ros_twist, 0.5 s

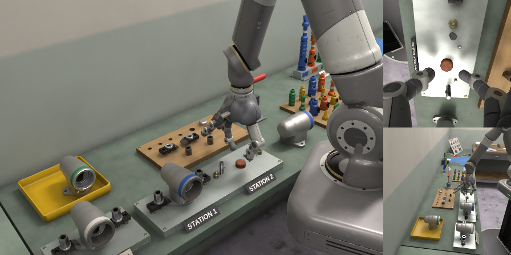R 385 -192 906, 0 0 -100, 92 -40 0, 44, tips 0 -35 176, 30 125 157, 0 33 178, -30 125 157. Camera 28 748 1567, 42 -76 -50, -89 -46 -5

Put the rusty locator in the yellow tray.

twist: {linear: {x: 0.002, y: 0.002, z: -0.069}, angular: {x: 0.00, y: 0.00, z: 0.00}}
gripper: {position: 0.036}
thumb: {thumb_x: 0.000, thumb_y: 0.010, thumb_z: 0.000}
index: {index_x: 0.000, index_y: 0.000, index_z: 0.000}
middle: {middle_x: 0.000, middle_y: -0.010, middle_z: 0.000}
ring: {ring_x: 0.000, ring_y: 0.000, ring_z: 0.000}
